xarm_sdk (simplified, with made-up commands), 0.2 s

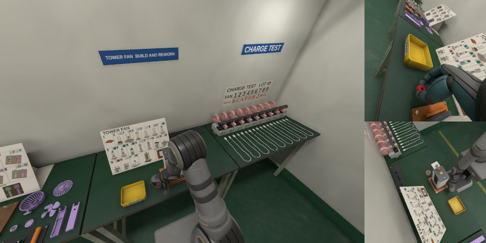R 397 141 37, 0 0 -100, 64 77 0, 15, tips 13 25 104, 20 52 105, 5 53 105. Base. Camera 21 128 776, 75 -29 -60, -36 -93 0
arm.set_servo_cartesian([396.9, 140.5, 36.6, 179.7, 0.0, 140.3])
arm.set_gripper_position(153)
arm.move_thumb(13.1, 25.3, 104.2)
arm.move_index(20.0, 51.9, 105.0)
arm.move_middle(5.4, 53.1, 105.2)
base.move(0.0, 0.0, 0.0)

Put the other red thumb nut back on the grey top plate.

arm.set_servo_cartesian([396.8, 141.2, 98.2, 179.8, 0.0, 140.3])
arm.set_gripper_position(6)
arm.move_thumb(13.2, 34.3, 102.2)
arm.move_index(19.0, 46.9, 104.0)
arm.move_middle(5.3, 48.2, 103.5)
base.move(0.1, 0.1, 0.0)
